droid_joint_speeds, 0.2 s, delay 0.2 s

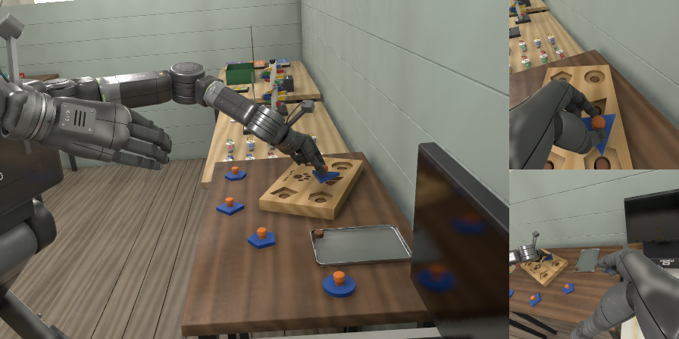R joints 74 44 -32 106 -85 77 -122, 460 -100 1174, -24 74 -63, 96 29 -2, 96, tips 15 -12 123, 21 106 124, 4 106 125, -13 107 122, -28 104 102. L joints 93 51 -103 81 43 -84 151, 617 464 915, 56 10 -83, 18 -98 0, 7, tips 15 -32 124, 16 -63 125, 6 -45 63, -10 -43 56, -22 -42 51. Torso joints 264. Camera 878 -621 1377, -36 85 -38, 93 35 -8

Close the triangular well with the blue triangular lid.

[-0.01, 0.00, 0.00, 0.00, 0.00, -0.01, 0.00, 0.00, 0.000, 0.000, 0.000, 0.000, 0.000, 0.000, 0.000, 0.000, 0.000, 0.000, 0.000, 0.000, 0.000, 0.000, 0.000, -0.03, -0.07, -0.08, -0.36, 0.07, 0.11, 0.02, 1.00, 0.000, 0.000, 0.000, 0.000, 0.000, 0.000, 0.000, 0.000, 0.000, 0.000, 0.000, 0.000, 0.000, 0.000, 0.000, 0.003]
